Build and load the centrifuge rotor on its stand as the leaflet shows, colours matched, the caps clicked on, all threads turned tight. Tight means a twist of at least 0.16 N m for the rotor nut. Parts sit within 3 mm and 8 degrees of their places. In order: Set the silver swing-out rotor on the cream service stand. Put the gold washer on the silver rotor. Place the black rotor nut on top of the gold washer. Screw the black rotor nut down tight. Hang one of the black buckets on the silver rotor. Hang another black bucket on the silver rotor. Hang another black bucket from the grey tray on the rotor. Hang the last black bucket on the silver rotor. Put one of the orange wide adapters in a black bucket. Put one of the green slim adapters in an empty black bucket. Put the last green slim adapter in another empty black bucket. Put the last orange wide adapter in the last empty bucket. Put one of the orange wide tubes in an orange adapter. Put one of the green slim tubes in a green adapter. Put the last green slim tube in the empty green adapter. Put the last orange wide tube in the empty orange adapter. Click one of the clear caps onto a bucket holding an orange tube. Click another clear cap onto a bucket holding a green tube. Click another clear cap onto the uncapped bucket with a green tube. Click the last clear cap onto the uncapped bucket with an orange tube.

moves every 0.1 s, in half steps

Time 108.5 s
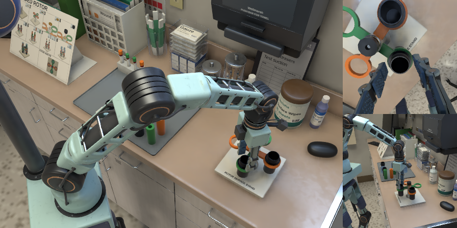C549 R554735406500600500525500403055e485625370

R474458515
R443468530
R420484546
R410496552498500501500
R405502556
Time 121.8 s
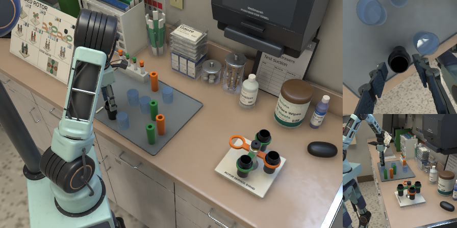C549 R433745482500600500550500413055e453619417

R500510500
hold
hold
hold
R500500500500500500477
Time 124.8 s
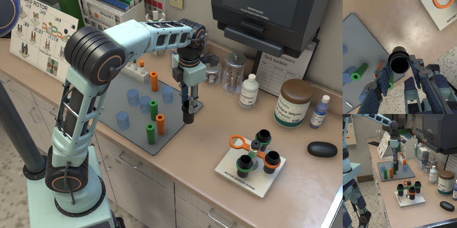C549 R512713447500600500550500413039e459610384

R600496455
R600496455
R598494456
R600496455
R597502458
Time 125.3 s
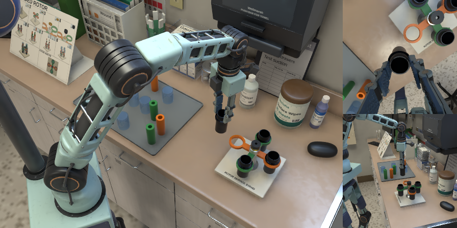C549 R540712434500600500550500413039e473617381

R584510464500500500500
R560518475
R533526485
R514524493
hold
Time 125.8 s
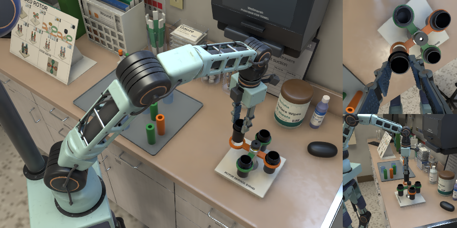C549 R551717429500600500550500413039e482623380

hold
hold
hold
R499508503499500498500
R499516503
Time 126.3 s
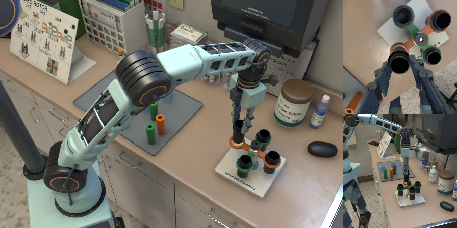C549 R551718429501600499550499413039e482623381

R498520501
R500522500
R500534500e515512497
R500550500e518516498
R500558500e518518502
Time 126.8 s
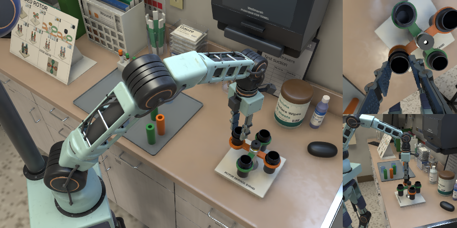C549 R551729429501600499550499413039e485626381

R498554501e517516503
R497538499e514510503
R500516500
R500506500
hold
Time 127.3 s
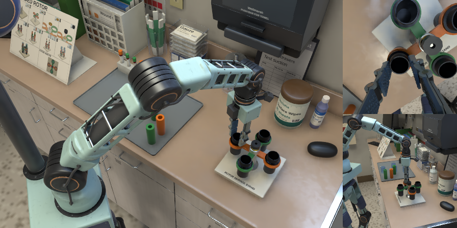C549 R551736429501600499550499413039e488628381

hold
hold
R499500498500500500512
hold
R500498500
hold
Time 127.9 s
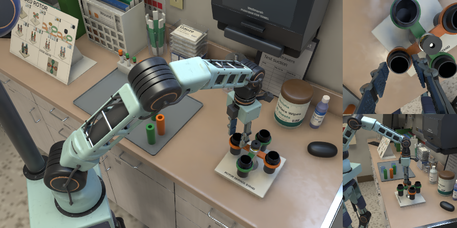C549 R551736429501600499550499413051e488628381

R498488501
R497470502
R478462510
R449468521
R427480534
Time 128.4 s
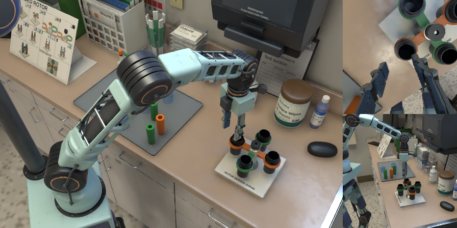C549 R546729432501600499550499413051e483624381

R414490540
R409500541
R406502543
R408502542
R408502542
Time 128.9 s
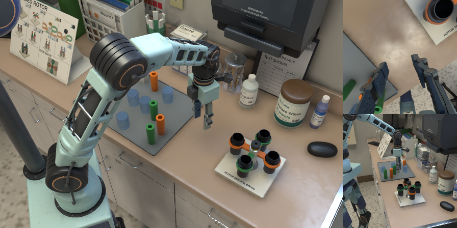C549 R518728444501600499550499413051e470616385

R408504542
R409504541
R408504542
R408504542e477494513
R417510538501500502500
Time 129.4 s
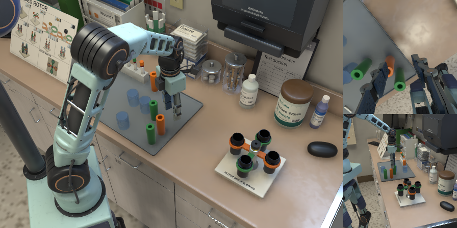C549 R495729455501600499550499413051e461612390

R430518532
R447524525
R471528514
R491524504
R498512501501500502500
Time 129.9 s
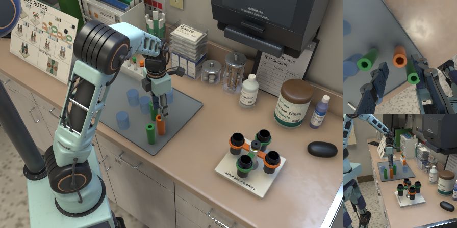C549 R484736461501600500550499413051e461613394

hold
hold
R500514500500500500496
R500530500
R500534500
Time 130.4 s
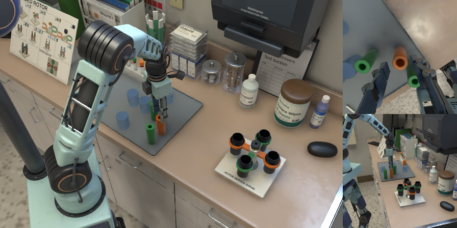C549 R484740461500600500549500413047e463614396

R499526498
R499514498
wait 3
R500500500500500500477
hold
hold
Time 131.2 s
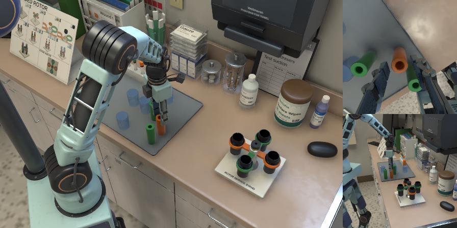C549 R484743460500600500550500413047e464616397

hold
hold
hold
hold
hold
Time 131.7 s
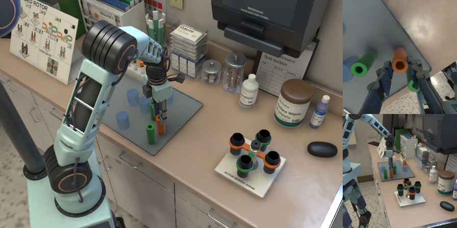C549 R484743460500600500549500413032e464616397

R502488499
R506466498
R522448490
R544442476
R563444465
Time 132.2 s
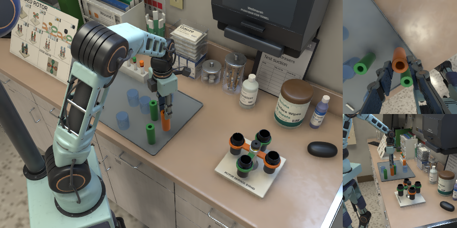C549 R491731457500600500550500413031e461612392

R579448460
R586456455
R589460453
R589464453
R591464452
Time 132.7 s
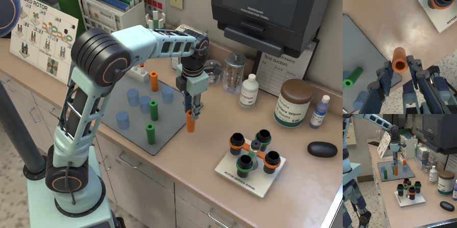C549 R512720445500600500550500413031e462612384

R592464454
R590464455e534514480
R589464453
R589466453
R592464451
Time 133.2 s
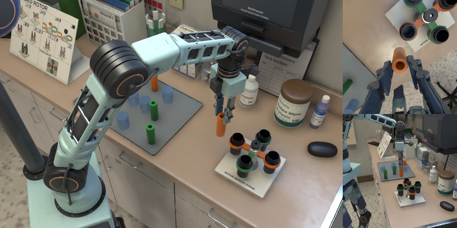C549 R539709431500600500550500413031e471616379

R591464452
R591468452
R592470454
R593476453
R594484450
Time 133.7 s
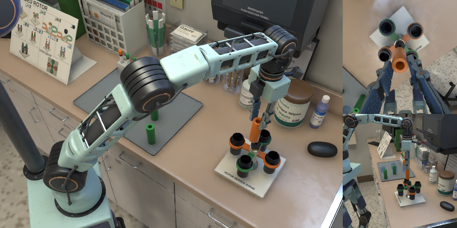C549 R561701419500600500550500413031e485625378

R587500454
R571520462
R548534475499500498500
R524538489
R508528497
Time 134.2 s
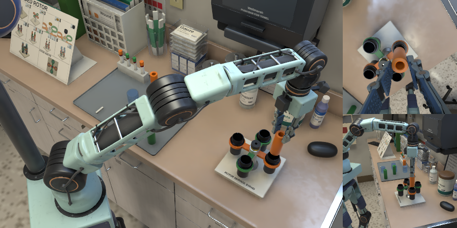C549 R578707410500600499550500413031e496637378

R502512499
hold
hold
hold
R497508502
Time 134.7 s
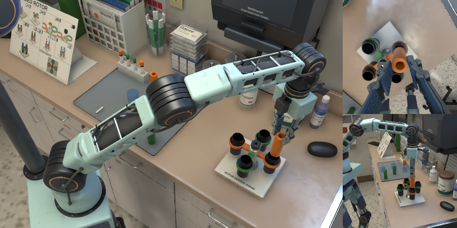C549 R578709410500600499550499413031e496637378

R497516502
R498520501
R498522501
R500534500
R498548501
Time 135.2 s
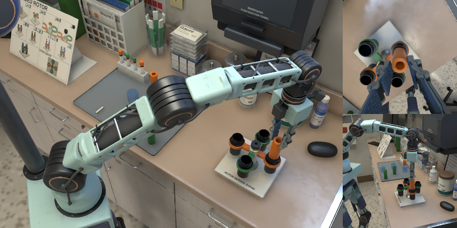C549 R578716410500600499550499413031e497637377

R500552500e511512491
R500552500
R500552500
R499550498
R499534498
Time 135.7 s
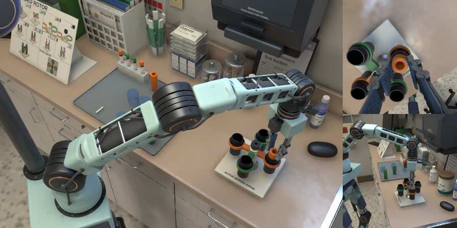C549 R578730410500600499550499413031e499641376

R500516500
hold
R500502500
hold
hold
R500500500500500500515
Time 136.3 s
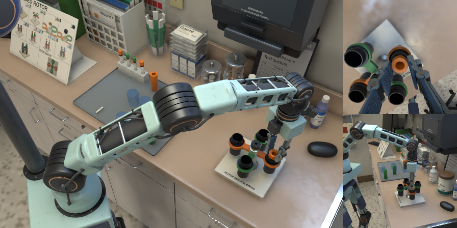C549 R578732410500600499550499413031e500641376

hold
hold
hold
hold
hold
R498488501
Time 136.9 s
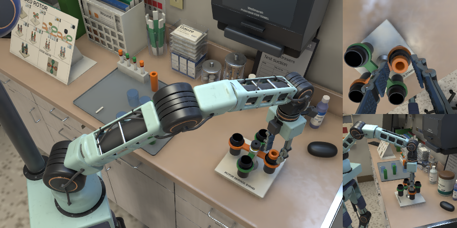C549 R578732410500600499550499413047e500641376

R492470503
R473462510
R445470522
R422482530
R408494535
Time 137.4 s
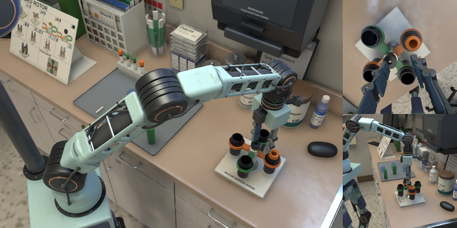C549 R564725415501600499550499413047e491631376

R403502535
R403504535
R404504537e452462503
R403504538
R403506535
